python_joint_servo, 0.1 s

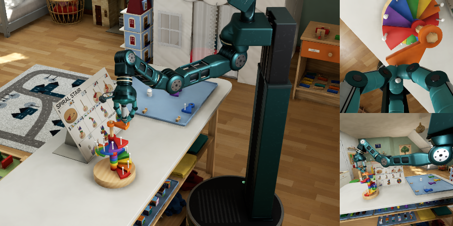R joints -33 80 54 30 -108 142, 548 362 305, 1 -5 -100, -5 -100 5, 0, tips 0 -6 152, 7 4 152, -7 4 152. Torso joints 506. Base. Camera 426 1989 1327, -3 -85 -52, -100 3 1
arm.servo_j([-0.581, 1.397, 0.949, 0.531, -1.879, 2.481])
arm.gripper.move(0.000)
arm.move_thumb(0.000, -0.006, 0.152)
arm.move_index(0.007, 0.004, 0.152)
arm.move_middle(-0.007, 0.004, 0.152)
torso.move(0.506)
base.move(0.000, 0.000, 0.000)

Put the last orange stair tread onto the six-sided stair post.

arm.servo_j([-0.589, 1.345, 1.008, 0.508, -1.877, 2.469])
arm.gripper.move(0.001)
arm.move_thumb(0.000, 0.006, 0.145)
arm.move_index(-0.010, -0.002, 0.141)
arm.move_middle(0.011, -0.004, 0.140)
